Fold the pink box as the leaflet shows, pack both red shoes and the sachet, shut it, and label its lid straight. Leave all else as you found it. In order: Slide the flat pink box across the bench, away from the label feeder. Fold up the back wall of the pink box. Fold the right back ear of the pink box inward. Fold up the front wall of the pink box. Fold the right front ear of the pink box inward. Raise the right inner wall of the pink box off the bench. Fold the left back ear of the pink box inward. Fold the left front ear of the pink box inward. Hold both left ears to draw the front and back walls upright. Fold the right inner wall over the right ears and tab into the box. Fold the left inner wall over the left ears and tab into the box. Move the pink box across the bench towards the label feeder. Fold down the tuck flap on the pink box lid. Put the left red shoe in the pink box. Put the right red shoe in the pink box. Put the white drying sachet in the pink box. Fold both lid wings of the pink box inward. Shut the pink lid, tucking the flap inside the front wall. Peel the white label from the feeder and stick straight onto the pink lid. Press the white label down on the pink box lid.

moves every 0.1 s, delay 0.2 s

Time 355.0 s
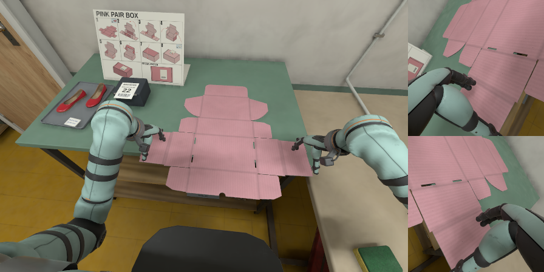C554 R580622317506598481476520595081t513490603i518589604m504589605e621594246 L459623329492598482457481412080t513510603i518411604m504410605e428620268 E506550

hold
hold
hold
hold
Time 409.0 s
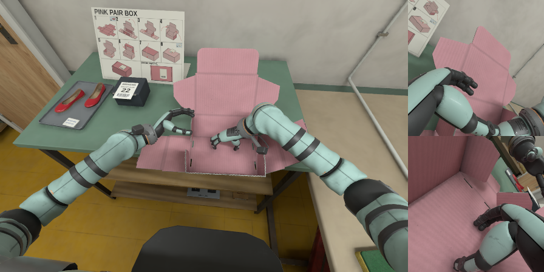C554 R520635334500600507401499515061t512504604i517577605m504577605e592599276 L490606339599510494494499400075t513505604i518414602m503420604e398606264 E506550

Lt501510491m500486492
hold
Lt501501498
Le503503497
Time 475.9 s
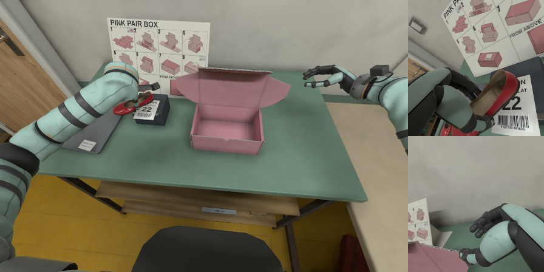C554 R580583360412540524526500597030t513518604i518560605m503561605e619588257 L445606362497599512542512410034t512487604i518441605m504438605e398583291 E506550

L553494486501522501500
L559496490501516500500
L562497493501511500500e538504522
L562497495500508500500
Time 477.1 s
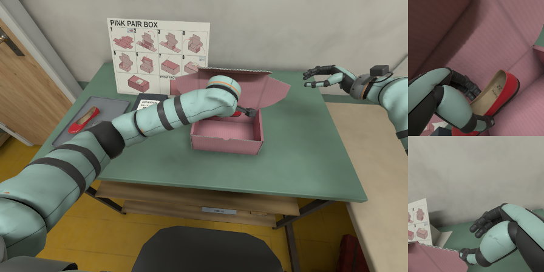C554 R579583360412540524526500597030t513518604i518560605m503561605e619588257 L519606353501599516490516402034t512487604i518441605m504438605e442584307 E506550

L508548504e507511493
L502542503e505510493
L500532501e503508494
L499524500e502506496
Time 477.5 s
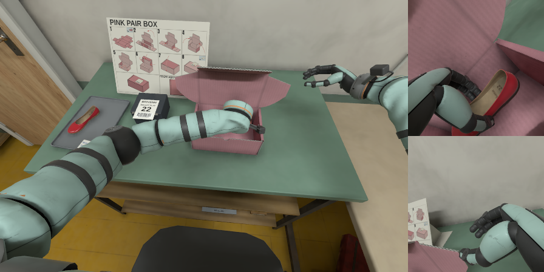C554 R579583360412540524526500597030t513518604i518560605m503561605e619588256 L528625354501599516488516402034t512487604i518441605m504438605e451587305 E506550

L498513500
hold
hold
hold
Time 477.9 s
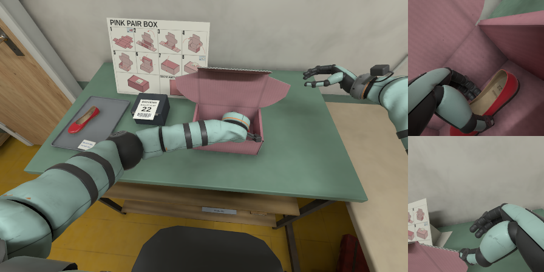C554 R579583360412540524526500597030t513518604i518560605m503561605e619588257 L528634354501599516488516402034t512486604i518441605m504438605e452589303 E506550

Lt501489499i500508499
Lt500496500i500503500m500501500
Lt500501500i500499500m500499500
Lt500501500m500499500
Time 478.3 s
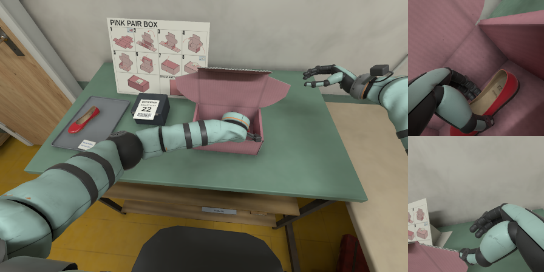C554 R579583360412540524526500597030t513518604i518560605m503561605e619588257 L528634355502599516488516402035t512487604i518440605m504438605e452589303 E506550

Lt500502500i500499500m500498500
Lt500502500i500498500m500498500
Lt500503500i500498500m500497500
Lt500503500m500498500
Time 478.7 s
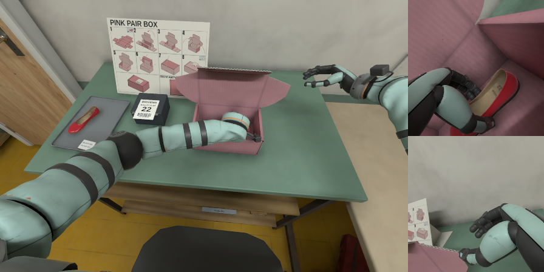C554 R579583360412540524526500597030t513518604i518560605m503561605e619588257 L528635354502599516488516402039t512489604i518438606m504436605e452589303 E506550

hold
Lt500504500
L498496499
L498483499t500504500
L499472499t500499500i500498500
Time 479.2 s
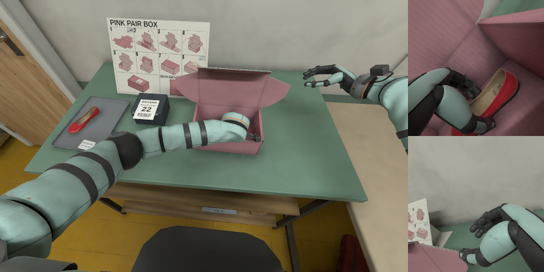C554 R579583360412540524526500597030t513518604i518560605m503561605e619588257 L528634354502599516488516402043t512490604i518436605m504433605e452589303 E506550

L499479499t500497500i500497500
Lm500499500
hold
hold
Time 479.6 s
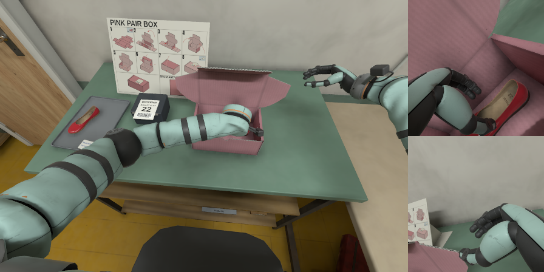C554 R579583360412540524526500597030t513518604i518560605m503561605e619588257 L528627354502599516488516402044t512491604i518434605m504433605e452588304 E506550

L499498499
L498493499t500502501i500497500m500497500
L497471497t500507501i500491500m500492500
L492451495t500507500e495487508
L476451495500496499500e484490507
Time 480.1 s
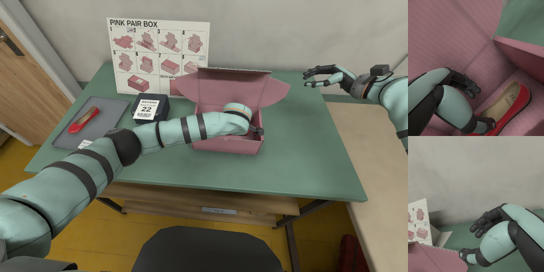C554 R579583360412540524526500597030t513518604i518560605m503561605e619588256 L528624354502599516488516402047t512491604i518432606m504431605e451588304 E506550

L459462495499492499500e474498503
L446478498498490500500e467505498
L439490502499488500500e463508493
L436496504499486500500e461508490
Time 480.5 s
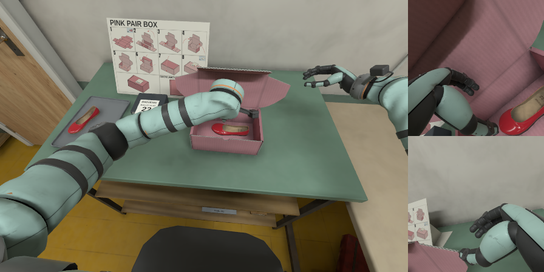C554 R579583360411540524526500597030t513518604i518560605m503561605e618588257 L515606353502599515496516401059t512497604i518424605m504425605e444585307 E506550

L436497503498486500500e461506489
L436497503498486500500e462504488
L436497504498486500500e462502486
L436498504498486500500e463499485
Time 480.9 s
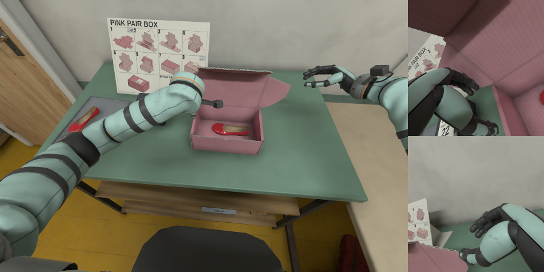C554 R579583360412540524526500597030t513518604i518560605m503561605e619588257 L488604354500599514516513402060t512497604i518424605m504425605e427588303 E506550

L436499504499486500500e464497484
L436501506499485500500e466495483
L436502507498484500500
L437503508498484500500
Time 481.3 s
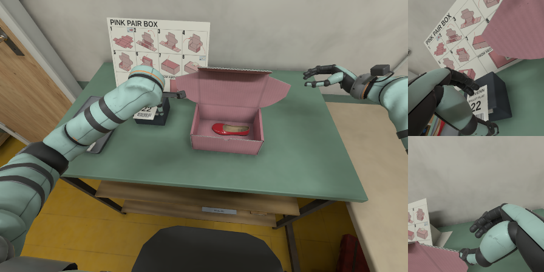C554 R580583360412540524526500597030t513518604i518560605m503561605e619588257 L460604357499599511536511407060t512497604i518424605m504425605e410588296 E506550

L438505509499484500500
L438505509499484500500
L438505508498484500500
L439504509499484500500
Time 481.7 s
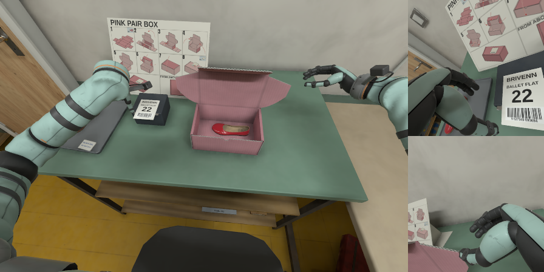C554 R580583360412540524526500597030t513518604i518560605m503561605e619588257 L432606361497600508557508419060t512497604i518424605m504425605e397585288 E506550

L439504509499484500500
L439505509499484500500e489488496
L438505509499484499500
L439504509499484499500
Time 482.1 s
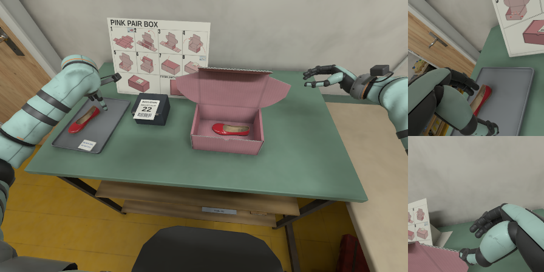C554 R580583360412540524526500597030t513518604i518560605m503561605e619588257 L402609366497600504578505437060t512497604i518424605m504425605e388580283 E506550

L444504508499485500500
L466502504499491501500
L489499500
L500498499
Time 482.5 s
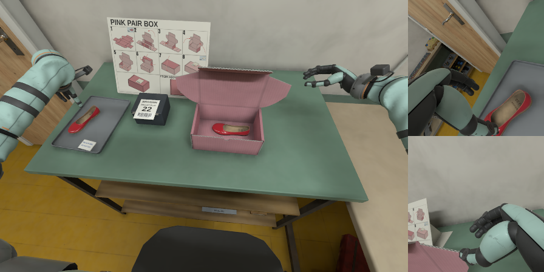C554 R580582360412540524526500597030t513518604i518560605m503561605e619588257 L380611370498600502589503454060t512497604i518424605m504425605e388577284 E506550

hold
hold
hold
L500499500
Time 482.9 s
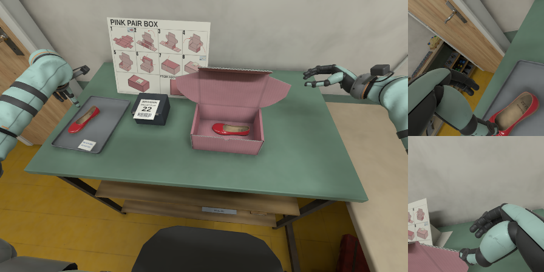C554 R580582360412540524526500597030t513518604i518560605m503561605e619588257 L379611370497600502589504454060t512497604i518424605m504425605e388576284 E506550

L501499500
hold
hold
L500498499
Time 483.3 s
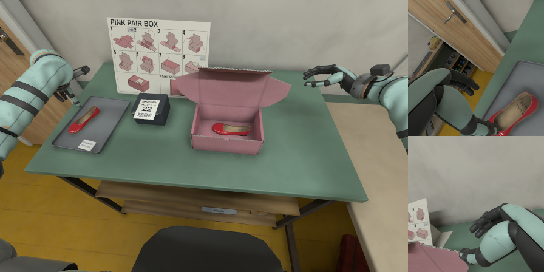C554 R580583360412540524526500597030t513518604i518560605m503561605e619588257 L379611370497600502589504454060t512497604i518424605m504425605e388576284 E506550

hold
L500510499
L499530499
L498541499
L498541498
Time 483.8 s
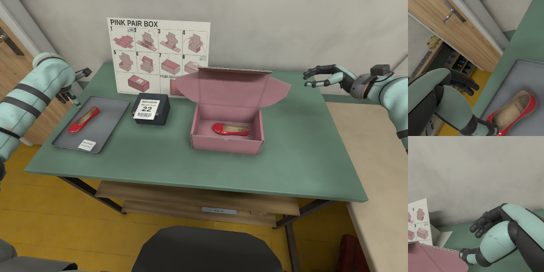C554 R580583360412540524526500597030t513518604i518560605m503561605e619588257 L379615370497600502589503454060t512497604i518424605m504425605e388577284 E506550

L500533498
L501524498
L500514499
hold
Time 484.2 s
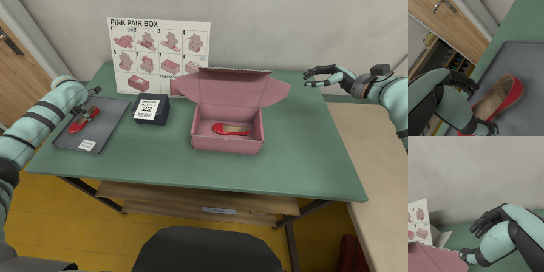C554 R580582360412540524526500597030t513518604i518560605m503561605e619588256 L379632370497600501589503454060t512497604i518424605m504425605e391583283 E506550

L500499499
hold
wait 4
L500497498
hold
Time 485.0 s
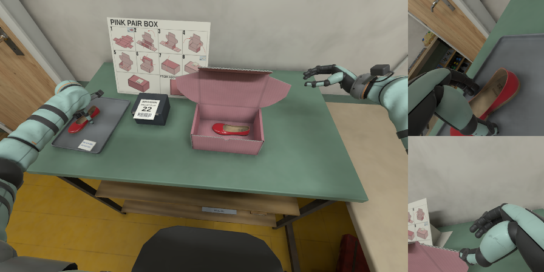C554 R580583360412540524526500597030t513518604i518560605m503561605e619588257 L378635370497600502589504454060t512497604i518424605m504425605e392585284 E506550

hold
L500499499
Lt500496500i500502500m500503500
Lt500493500i500504500m500505500
Li500504500m500505500
Lt500494500i500504500m500505500
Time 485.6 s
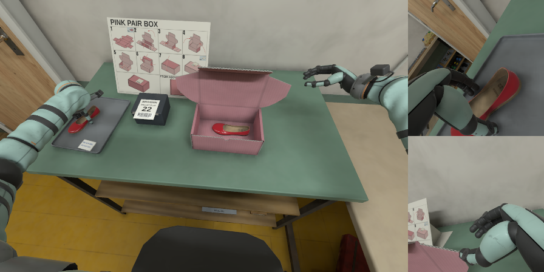C554 R580583360412540524526500597030t513518604i518560605m503561605e619588257 L378635370497600502589504454057t512495604i518425605m504426605e392585283 E506550

L500498499t500495500i500505500m500505500
Lt500496500m500505500
Lt500496500i500505500m500505500
Lt500501500i500505500m500499500
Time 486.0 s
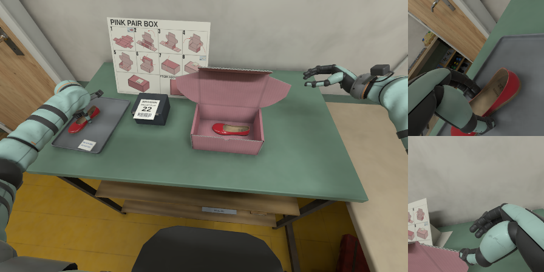C554 R580583360412540524526500597030t513518604i518560605m503561605e619588257 L378635370497600502589504454043t512488604i518432605m504433605e392585283 E506550

Li500505500m500499500
Li500505500
Lt500497500i500502500m500501500
Lt501490499i499504499m500503499
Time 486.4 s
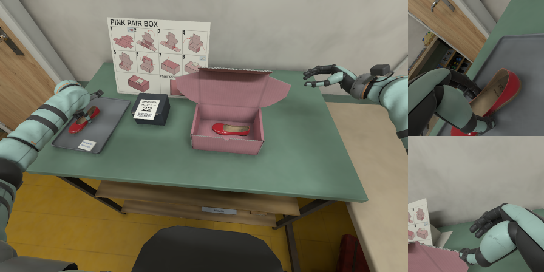C554 R580583360412540524526500597030t513518604i518560605m503561605e619588257 L378635370497600502589504454042t512490604i518437606m504432605e392585283 E506550

Lt501483498i499508498m500505499
Lt501483497i499510498m500505499
L500496499t501484497i500512498m500506499
L500483499t501484497m500507499
L500466499e493487501
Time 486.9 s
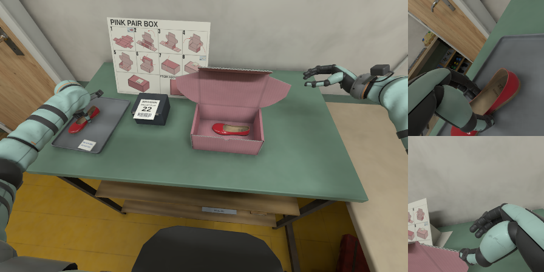C554 R580583360412540524526500597030t513518604i518560605m503561605e619588257 L378635370497600502589504454037t513486604i517437605m503434605e392585283 E506550

L501452498e491482502
L501447498e493482503
L500465498
L500487499
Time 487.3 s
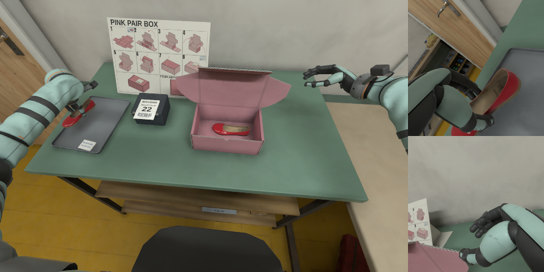C554 R580583360412540524526500597030t513518604i518560605m503561605e619588256 L378622370497600502589504454035t513485604i518439605m503436605e389580283 E506550

hold
hold
hold
hold
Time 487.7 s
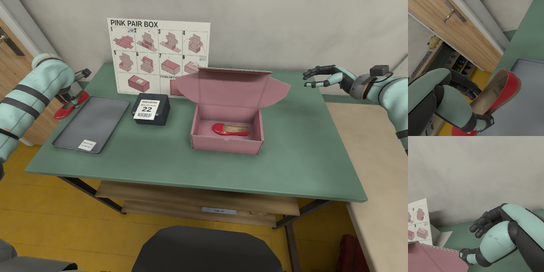C554 R580583360412540524526500597030t513518604i518560605m503561605e619588257 L378614370497600502589504454035t512485604i518439605m503436605e388577284 E506550

L527494494499510499500
L555491490498521499500
L564489488498524499500
L565490487498524498500
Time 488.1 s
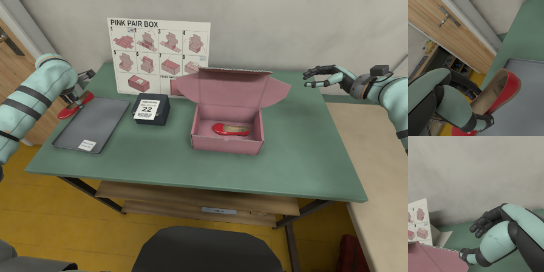C554 R580583360412540524526500597030t513518604i518560605m503561605e619588256 L387613368498600501583502445035t512485604i518439605m503436605e388578283 E506550

L565490488498524498500
L564490488497524498500e508502509
L564490488497525498500
L565490488497525498500
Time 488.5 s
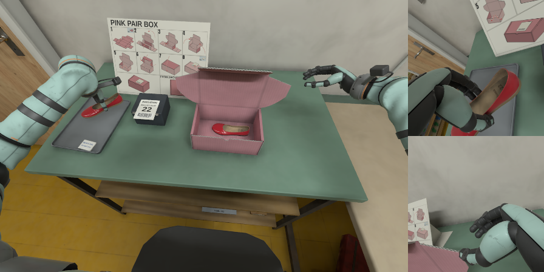C554 R580583360412540524526500597030t513518604i518560605m503561605e619588257 L415609363499600499558500419035t512485604i518439605m503436605e388581282 E506550

L565489488498524498500
L565490488498524498500
L565492488498521499500
L565493489498517499500
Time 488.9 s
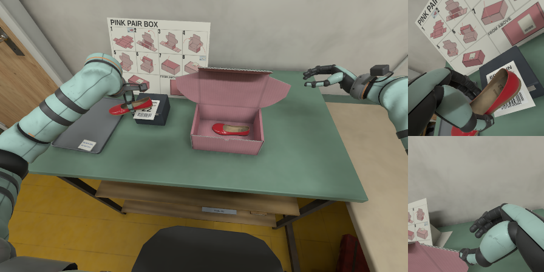C554 R580583360412540524526500597030t513518604i518560605m503561605e619588257 L443605358500600495525496403035t512485604i518439605m503436605e394582288 E506550

L566495490498511499500
L566497490499507499500e545505523
L565498490500506499500
L564498489500506499500
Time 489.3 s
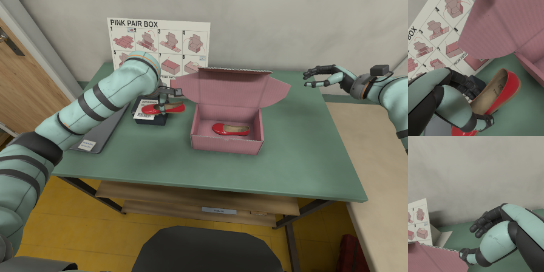C554 R580583360412540524526500597030t513518604i518560605m503561605e619588257 L472603353499600493503493400035t512485604i518439605m503436605e408583299 E506550

L564497489500505499500
L563498490500505499500
L562502490499505498500
L559510489499505498500
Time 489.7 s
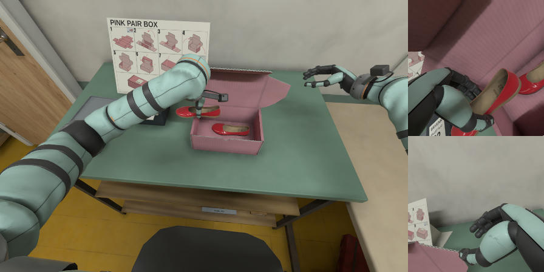C554 R579583360412540524526500597030t513518604i518560605m503561605e619588256 L501603349498600492495492400035t512485604i518439605m503436605e430583307 E506550

L543529488
L524547488501502499500
L510552490
L503547492
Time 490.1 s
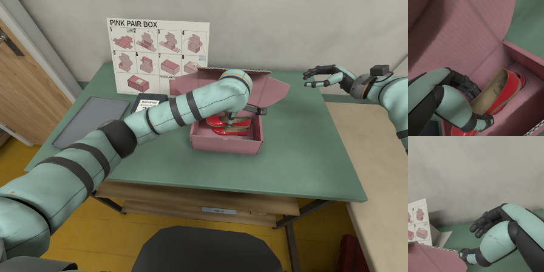C554 R579583360412540524526500597030t513518604i518560605m503561605e618588257 L523613344498600491489491401035t512485604i518439605m503436605e449583307 E506550

L500537495
L499526498
L499513499
hold
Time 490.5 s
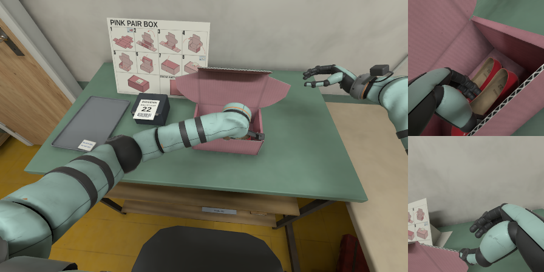C554 R579583360412540524526500597030t513518604i518560605m503561605e619588257 L526632342499600492488492401035t512485604i518439605m503436605e451592302 E506550

hold
hold
Lt501488498i500508498m500503499
Lt500496500i500503500m500501500
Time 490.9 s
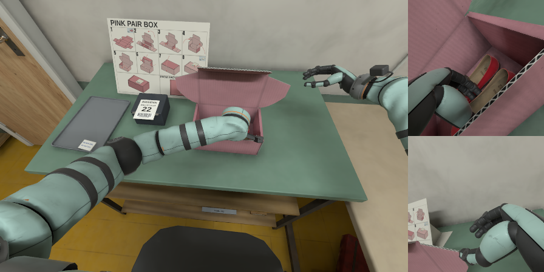C554 R579583360412540524526500597030t513518604i518560605m503561605e619588257 L526634342499600493488493401035t512485604i518439605m503436605e451593302 E506550

L498502499t500501500i500499500m500499500
Lt500501500i500498500m500498500
Lt500501500i500498500m500497501
Lt500501500i500498500m500497501
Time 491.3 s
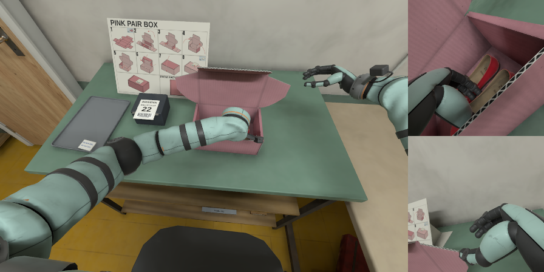C554 R579583360412540524526500597030t513518604i518560605m503561605e619588257 L526634342499600493488493401038t512488605i518438606m503436604e451593302 E506550

Lt500501500i500498500m500496501
hold
L498499500m500495501
L498486500
L498474500m500495501
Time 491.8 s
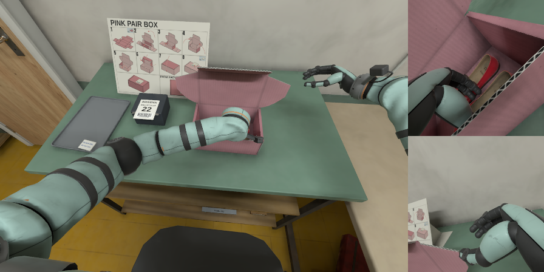C554 R579583361412540524526500597030t513518604i518560605m503561605e619588257 L526634342499600493488493401041t512489605i518435605m503435604e451593302 E506550

L498479499i500498500m500500499
L498491499m500502500
hold
L499498499
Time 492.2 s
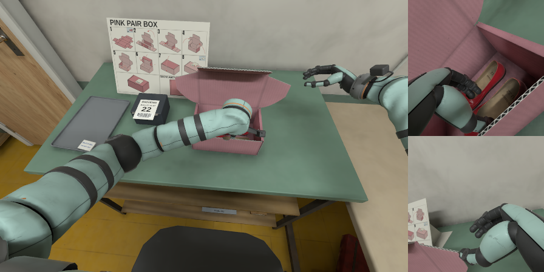C554 R579583360412540524526500597030t513518604i518560605m503561605e619588256 L526627342499600492488492401044t512489605i518434605m503431605e451591302 E506550

hold
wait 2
L498499499
hold
hold
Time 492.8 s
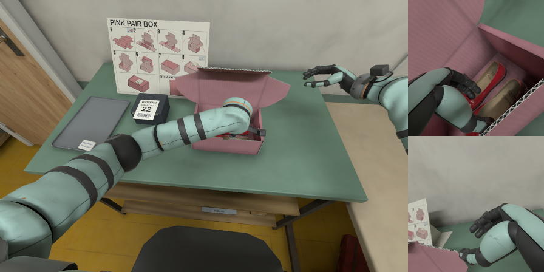C554 R579583360412540524526500597030t513518604i518560605m503561605e619588257 L526627342499600492488492401044t512489605i518433605m503432605e451591302 E506550

hold
L497472502t500505500i500494500m500495500e501488508
L493448505500499500500t500508500i499491500m500492500e500479513
L478450507500496500500
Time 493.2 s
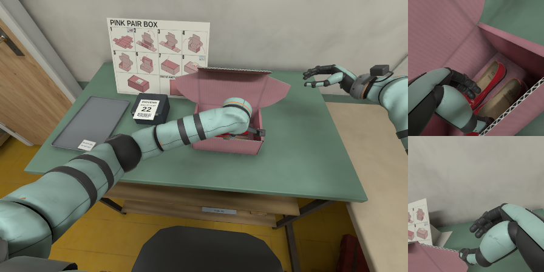C554 R579583360412540524526500597030t513518604i518560605m503561605e619588257 L525625342499600492488491401044t512490605i518433605m503432605e451591302 E506550

L461463509501492501500
L447478507501488501500i500499500
L440490503501485501500
L437496501501484501500
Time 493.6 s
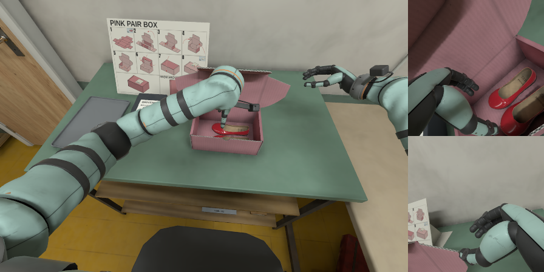C554 R579583360411540524526500597030t513518604i518560605m503561605e618588257 L513606346500600493497493400060t512497605i517424605m503425605e446585307 E506550

L436497501500485501500
L436497501500484502500
L437498500501484502500e452487491
L436499500501483502500e449481489
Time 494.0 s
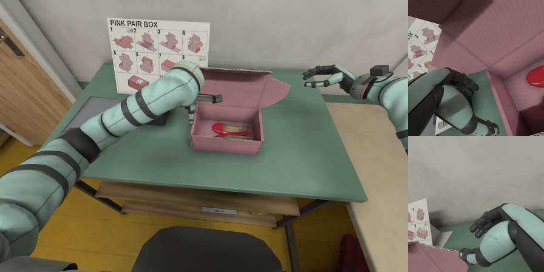C554 R579583360412540524526500597030t513518604i518560605m503561605e619588257 L486604347501600494519494402060t512497605i517424606m503425605e427586304 E506550

L436500499501482501500
L436503496501481501500
L437505493501480502500
L438507491501479502500e465492474
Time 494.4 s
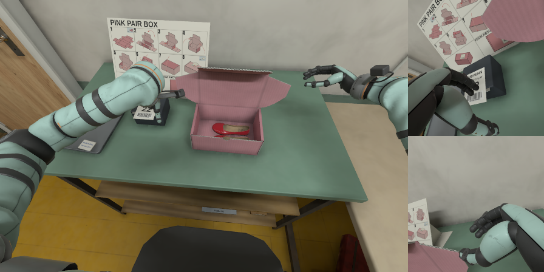C554 R580583360412540524526500597030t513518604i518560605m503561605e619588256 L459604348501600497544497410060t512497605i517424606m503425605e406580298 E506550

L438509491501478501500e469493472
L438510490501477501500e471491472
L438510489502477502500e475490473
L439510489502477502500e478490474
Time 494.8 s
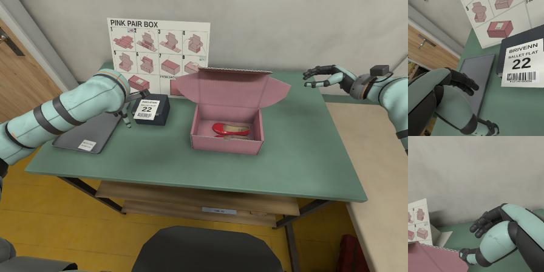C554 R580583360412540524526500597030t513518604i518560605m503561605e619588257 L432608345500600498570499429060t512497605i517424606m503425605e390576287 E506550

L439509490501477502500e481490475
L439509490501477502500e484490477
L443508491502479502500e487491480
L465505494501487501500
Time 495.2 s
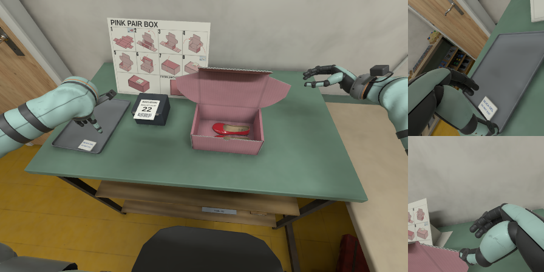C554 R580583360412540524526500597030t513518604i518560605m503561605e619588257 L405612341498600500590502457060t512497605i517424606m503425605e379571275 E506550

L489501497500496501500
hold
L501499499
L500503499
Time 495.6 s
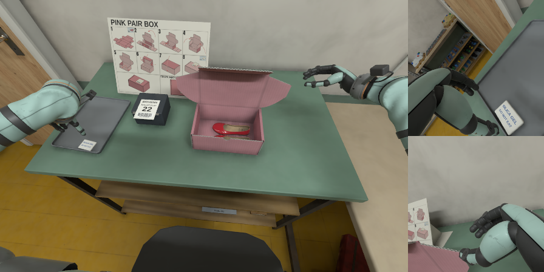C554 R580583360412540524526500597030t513518604i518560605m503561605e619588257 L392614339497600501596503472060t512497605i517424606m503424605e375568269 E506550

L499526498500499500500
L498549498500498500500
L499548499
L500534499
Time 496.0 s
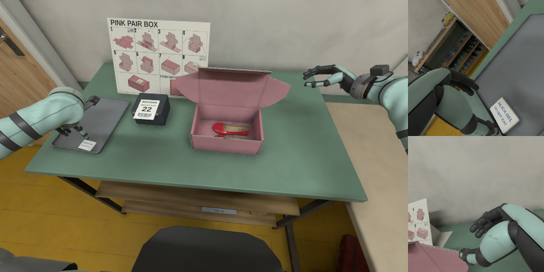C554 R580583360412540524526500597030t513518604i518560605m503561605e619588257 L392623339497600501596503473060t512497605i518424606m503424605e376571269 E506550

L501517499
hold
hold
hold
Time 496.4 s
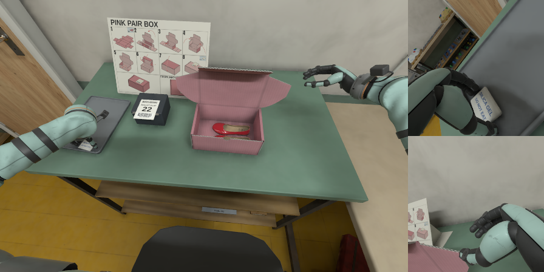C554 R580583360412540524526500597030t513518604i518560605m503561605e619588257 L392635339497600501596503474060t512497604i518424606m503424605e379580268 E506550

Lt501498500i500502500m500503500
Lt501495500i500504500m500505500
Lt501495500i500504500m500505500
Lt501495500i500504500m500505500
Lt501495500i500504500m500505500
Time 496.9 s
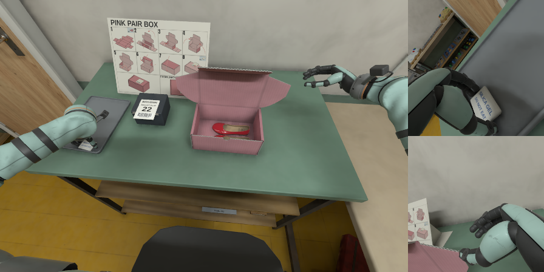C554 R580583361412540524526500597030t513518604i518560605m503561605e619588257 L392635339497600501596503474056t512496604i517427606m503428605e379580268 E506550

Lt501499500i500504500m500501500
Li500505500m500499500
Lt501496501i500501500m500501500
Lt501491500i500503499m500503499
Lt501485499i500505499m500505499
L499500499t501485499i500506499
